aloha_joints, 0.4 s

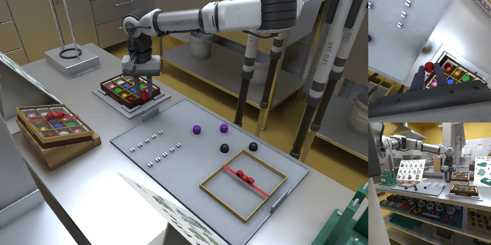R joints -25 105 101 102 77 77 64, 700 -213 85, 0 0 -100, 66 -75 0, 25. Torso joints 616. Camera 1209 397 604, -59 -50 -63, -66 75 1
[-0.436, 1.839, 1.761, 1.784, 1.343, 1.338, 1.125, 0.23, 0.616]

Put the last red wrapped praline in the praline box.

[-0.218, 1.831, 1.763, 1.743, 1.340, 1.343, 0.948, 0.20, 0.616]
